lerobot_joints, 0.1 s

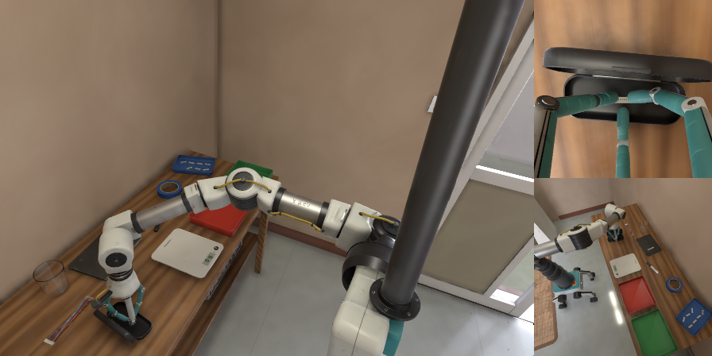R joints 102 -3 -116 53 -67 70 -104, 628 149 21, 0 5 -100, 90 -43 -2, 14, tips 0 -13 199, 12 7 199, -12 7 200. Torso joints 263. Base. Camera 97 434 938, 35 -73 -58, -87 -49 10
{"j1.pos": 101.5, "j2.pos": -2.8, "j3.pos": -116.5, "j4.pos": 52.8, "j5.pos": -67.4, "j6.pos": 69.8, "j7.pos": -103.6, "grip.pos": 8, "thumb_x.pos": 0.0, "thumb_y.pos": -13.4, "thumb_z.pos": 199.2, "index_x.pos": 11.8, "index_y.pos": 6.6, "index_z.pos": 199.3, "middle_x.pos": -11.6, "middle_y.pos": 7.0, "middle_z.pos": 199.6, "t1.pos": 262.7, "forward.pos": 0.0, "left.pos": 0.0, "turn_left.pos": 0.0}

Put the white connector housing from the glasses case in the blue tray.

{"j1.pos": 100.9, "j2.pos": -3.4, "j3.pos": -116.6, "j4.pos": 51.9, "j5.pos": -67.5, "j6.pos": 69.7, "j7.pos": -103.8, "grip.pos": 8, "thumb_x.pos": 0.0, "thumb_y.pos": -13.5, "thumb_z.pos": 199.3, "index_x.pos": 11.5, "index_y.pos": 6.7, "index_z.pos": 199.6, "middle_x.pos": -11.7, "middle_y.pos": 6.5, "middle_z.pos": 199.6, "t1.pos": 262.4, "forward.pos": -0.2, "left.pos": -0.2, "turn_left.pos": 0.0}
